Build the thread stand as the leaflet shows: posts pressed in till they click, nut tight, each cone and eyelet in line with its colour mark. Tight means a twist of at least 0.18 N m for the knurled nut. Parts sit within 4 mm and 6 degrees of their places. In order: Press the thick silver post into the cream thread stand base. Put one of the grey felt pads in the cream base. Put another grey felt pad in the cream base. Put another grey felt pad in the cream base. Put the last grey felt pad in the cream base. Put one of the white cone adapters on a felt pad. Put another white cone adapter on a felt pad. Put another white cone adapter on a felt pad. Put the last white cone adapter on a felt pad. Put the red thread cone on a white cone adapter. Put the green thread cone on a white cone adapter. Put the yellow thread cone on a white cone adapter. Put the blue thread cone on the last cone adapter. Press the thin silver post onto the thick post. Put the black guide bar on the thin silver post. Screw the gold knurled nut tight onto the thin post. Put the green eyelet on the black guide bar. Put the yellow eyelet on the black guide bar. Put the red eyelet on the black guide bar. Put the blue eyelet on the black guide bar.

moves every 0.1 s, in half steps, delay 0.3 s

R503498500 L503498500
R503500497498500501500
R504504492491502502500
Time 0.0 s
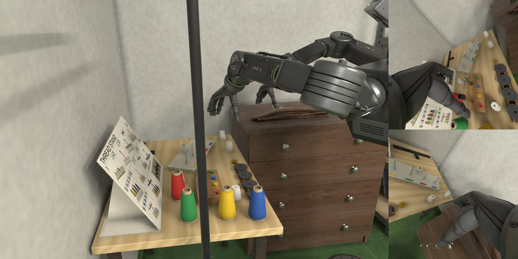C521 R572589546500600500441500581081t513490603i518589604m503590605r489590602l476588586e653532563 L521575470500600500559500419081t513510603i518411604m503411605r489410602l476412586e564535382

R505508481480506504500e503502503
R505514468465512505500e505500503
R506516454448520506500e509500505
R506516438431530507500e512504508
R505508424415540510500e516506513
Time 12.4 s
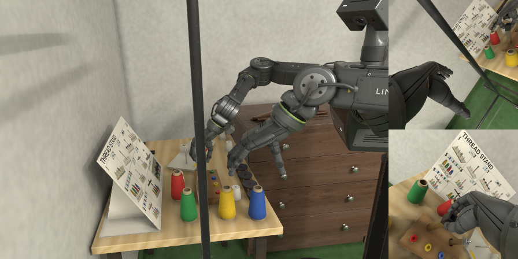C521 R499615471500600500400500492019t513523605i520554605m506554605r492534555l482533550e563551534 L528575378501600500597500477081t513510603i518411604m503410605r489410602l476412586e617535339

R498440507498502501500m500489496r500500498l501500498
R488422517498504501500t501518494r500500498l500500498e507462505
R478414531500508500500r500500498l500500498e509456505
R461418550500510500500
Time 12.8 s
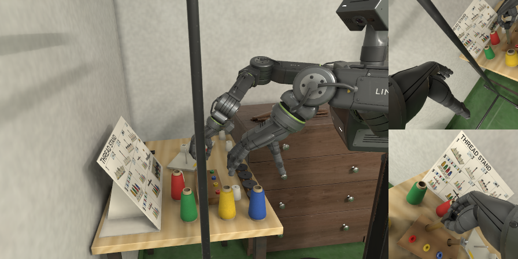C521 R499610471500600500400500492017t513525604i520554605m505554605r492533553l483533547e564548535 L527575378501600500597500476081t513510603i518411604m503410605r489410602l476412586e617535339

R448430569500514500500i498491497r500500498l500500498
R437454590500516500500
R431474605501516502500
R433490617501516502500r499501498l500501499
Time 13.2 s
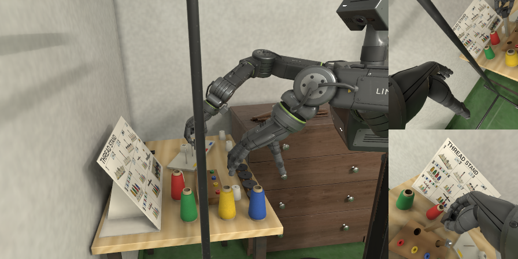C521 R493596478500600500400500498017t513524604i520553605m506553605r492533550l483533545e566542536 L528575378500600500597500477081t513510603i518411604m503411605r489410602l476412586e617535339

R437500626501516502500e500520516
R447506631500516500500e502520519
R457506633501516502500e505518522
R468506637501516502500e506518526
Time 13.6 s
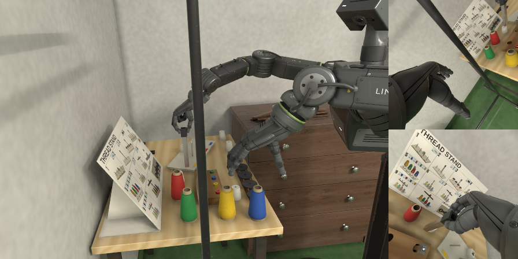C521 R481594497500600500400500507017t513524604i520554605m506553605r492534548l482534544e566545540 L527575378501600500597500476081t513510603i518411604m503410605r489410602l476412586e617535339

R477508640501516502500e510520531
R486508641500516503500e515518537
R494508642500516503500e515514537
R505508643501516502500
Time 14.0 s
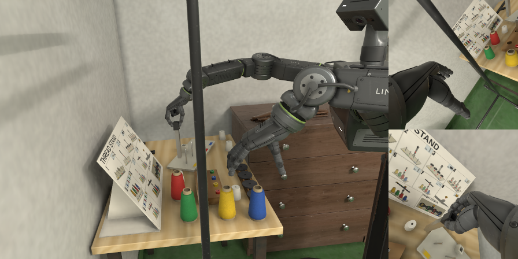C521 R474595520500600500401500517017t513524604i520554605m506553605r491534548l482534544e567548544 L528575378500600500597500476081t513510603i518411604m503410605r489410602l476412586e617535339

R514508641500516500500
R521512633500516500500
R522516622500514500500
R523518600501512502500
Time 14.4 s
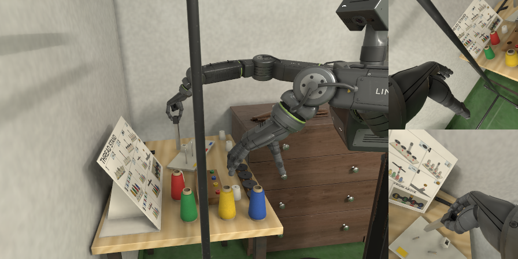C521 R473597544500600500403500526017t513524604i520554605m506553605r491534548l482534544e571550552 L528575378500600500597500476081t513510603i518411604m503410605r489410602l476412586e617535339

R520518579
R516514551501506502500
R511512532
R507506515
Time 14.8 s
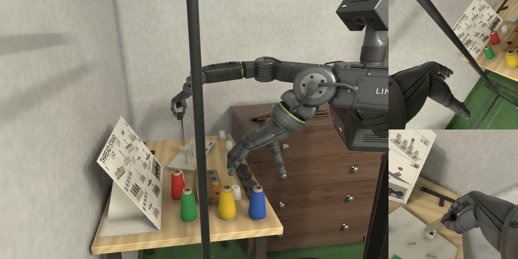C521 R476600562499600500406500533017t513524604i520554605m506553605r491534548l482534544e575553558 L528575378500600500597500476081t513510603i518411604m503410605r489410602l476412586e617535339

hold
hold
hold
hold
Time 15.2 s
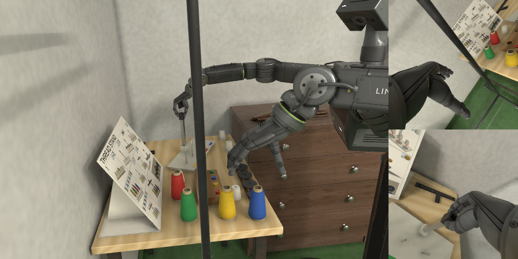C521 R477602567499600500406499534017t513524604i520554605m506553605r491534548l482534544e575554560 L528575378501600500597500477081t513510603i518411604m503410605r489410602l476412586e617535339

hold
hold
hold
hold
hold
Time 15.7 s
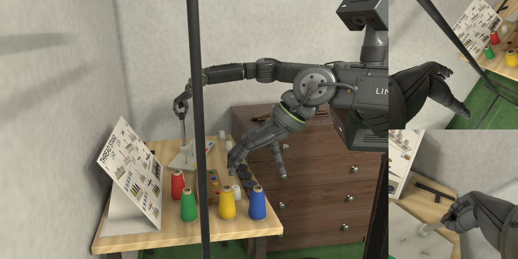C521 R478602566499600500406499534017t513524604i520554605m506553605r491534548l482534544e575554560 L528575378501600500597500476081t513510603i518411604m503411605r489410602l476412586e617535339

R503504500503496500500
R504508499506492501500
R504512499
R503510500
R503508500
R503506500
R503504500
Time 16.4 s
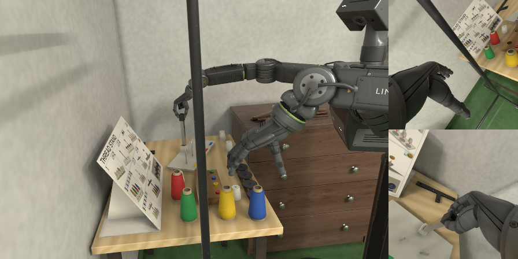C521 R478604566499600503405498531017t513524604i520554605m506553605r491534548l482534544e576555560 L528575378501600500597500476081t513510603i518411604m503410605r489410602l476412586e617535339

hold
hold
Rm499489495r500501499l500501499
hold
